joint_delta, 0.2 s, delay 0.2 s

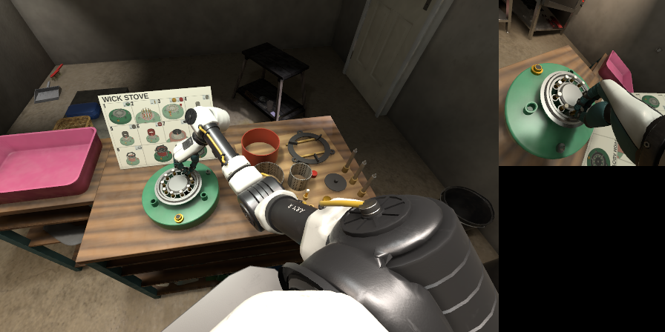R joints 36 9 66 46 -87 -73, 569 -190 131, 8 5 -100, 32 94 8, 0, tips 15 40 124, 24 52 125, 5 55 125, -10 43 56, -22 42 51. Torso joints 459. Base. Head -39 52. Camera 51 -51 775, 48 -39 -79, -62 -78 0

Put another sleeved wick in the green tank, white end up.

R500499479500515486500t498506498i499498499m501495497r500500500l501500501 B500500500 E500500
